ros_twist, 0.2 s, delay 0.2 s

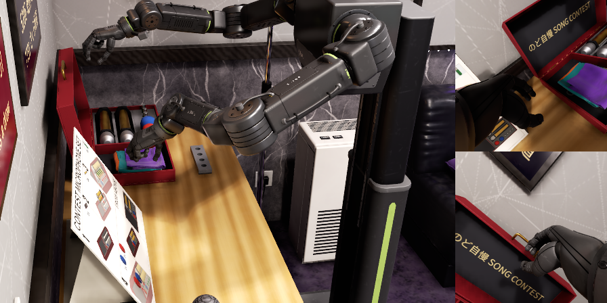R 654 -360 302, 42 5 -91, 90 5 42, 20, tips 13 24 104, 20 56 106, 5 57 105, -8 34 55, -18 33 50. L 534 -56 131, -2 -24 -97, -98 20 -3, 35, tips 12 -16 104, 20 -63 105, 5 -63 105, -8 -34 55, -18 -33 50. Base. Camera 621 1373 911, -19 -86 -47, -98 19 3

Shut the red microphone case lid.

right_twist: {linear: {x: 0.091, y: 0.002, z: -0.003}, angular: {x: 0.00, y: 0.00, z: 0.00}}
right_gripper: {position: 0.022}
right_thumb: {thumb_x: 0.000, thumb_y: 0.000, thumb_z: 0.000}
right_index: {index_x: 0.000, index_y: 0.000, index_z: 0.000}
right_middle: {middle_x: 0.000, middle_y: 0.000, middle_z: 0.000}
right_ring: {ring_x: 0.000, ring_y: 0.000, ring_z: 0.000}
right_little: {little_x: 0.000, little_y: 0.000, little_z: 0.000}
left_twist: {linear: {x: 0.000, y: 0.000, z: 0.000}, angular: {x: 0.00, y: 0.00, z: 0.00}}
left_gripper: {position: 0.036}
left_thumb: {thumb_x: 0.000, thumb_y: 0.000, thumb_z: 0.000}
left_index: {index_x: 0.000, index_y: 0.000, index_z: 0.000}
left_middle: {middle_x: 0.000, middle_y: 0.000, middle_z: 0.000}
left_ring: {ring_x: 0.000, ring_y: 0.000, ring_z: 0.000}
left_little: {little_x: 0.000, little_y: 0.000, little_z: 0.000}
cmd_vel: {linear: {x: 0.000, y: 0.000}, angular: {z: 0.00}}
